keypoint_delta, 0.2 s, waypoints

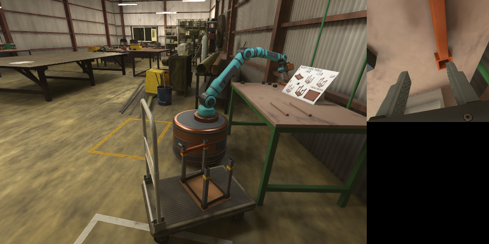R 1152 396 2150, 17 90 -39, 98 -10 18, 50. Base. Camera 1214, 0 40 91, 100 -1 0

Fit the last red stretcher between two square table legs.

R541504534476500511477513509 B500500500
